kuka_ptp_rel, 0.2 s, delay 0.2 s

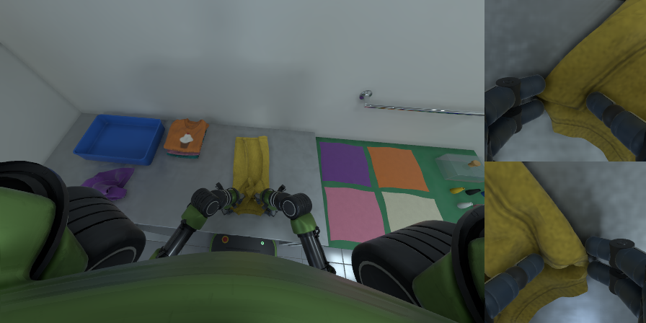R joints -21 -33 134 28 -65 145, 279 -75 20, 0 12 -99, -59 -80 -10, 35, tips 0 -27 145, 12 25 146, -12 25 147. L joints -30 -34 135 20 -59 157, 269 57 20, 1 -12 -99, 64 -77 10, 34, tips 0 26 146, 12 -25 146, -12 -25 147. Torso joints 598. Base. Head 5 62. Camera 94 6 785, 47 4 -88, 9 -100 0

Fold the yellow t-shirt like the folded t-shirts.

R: PTP_REL {A1 -0.06, A2 0.09, A3 0.03, A4 -0.07, A5 -0.08, A6 0.13}
R: GRIP(32.3)
R: SET_thumb({thumb_x 0.0, thumb_y 2.5, thumb_z 0.0})
R: SET_index({index_x 0.0, index_y -2.3, index_z 0.2})
R: SET_middle({middle_x 0.0, middle_y -1.8, middle_z 0.4})
L: PTP_REL {A1 -0.09, A2 0.04, A3 -0.02, A4 -0.07, A5 0.02, A6 0.11}
L: GRIP(31.6)
L: SET_thumb({thumb_x 0.0, thumb_y -3.0, thumb_z 0.0})
L: SET_index({index_x 0.0, index_y 2.3, index_z 0.5})
L: SET_middle({middle_x 0.0, middle_y 2.3, middle_z -0.6})
